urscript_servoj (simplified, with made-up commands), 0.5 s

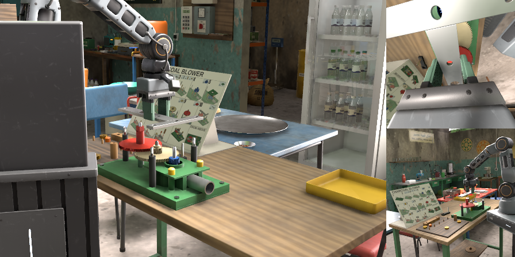R joints 65 1 126 0 54 85, 198 -303 193, 0 0 -100, -50 87 0, 40. Torso joints 474. Base. Camera -1087 -108 474, 95 -22 -24, -22 -97 1
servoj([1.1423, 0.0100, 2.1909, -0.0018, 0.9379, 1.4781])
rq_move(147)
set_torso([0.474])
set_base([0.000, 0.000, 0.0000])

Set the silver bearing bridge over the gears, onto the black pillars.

servoj([1.1363, 0.0132, 2.2221, 0.0011, 0.9100, 1.4822])
rq_move(255)
set_base([0.000, 0.000, -0.0003])
